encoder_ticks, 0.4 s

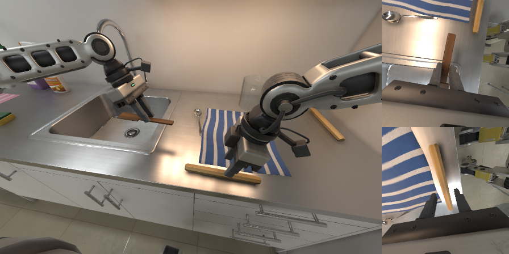R joints 130 23 -125 121 -60 48 -14, 333 -34 978, -1 21 -98, -100 -4 0, 42. L joints 107 66 -99 104 117 -80 -53, 425 242 1023, 0 -40 -91, -100 0 0, 19. Torso joints 395. Base. Camera 122 20 1277, 73 18 -66, 24 -97 0
3526,2309,630,3430,1364,2596,1883,42,3269,2796,918,3228,3382,1138,1445,19,395,0,0,2048

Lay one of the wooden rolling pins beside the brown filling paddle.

3486,2284,590,3431,1302,2542,1912,42,3270,2797,918,3229,3381,1138,1445,0,395,0,0,2048
